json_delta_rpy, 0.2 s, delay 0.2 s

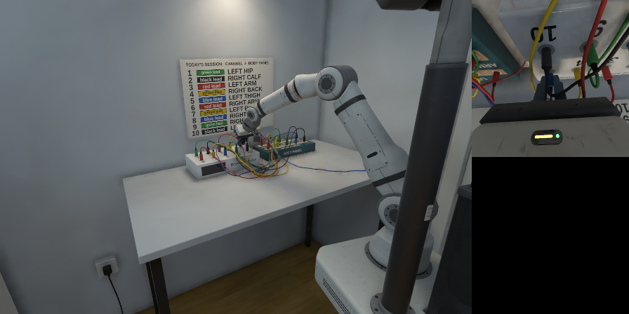R 742 273 98, 64 15 -75, -23 97 -1, 12. Base. Camera -399 573 427, 92 -22 -32, -24 -97 -4

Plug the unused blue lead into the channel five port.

{"arm": {"position": {"x": -0.2, "y": -0.1, "z": -3.1}, "grip": 0.00}}
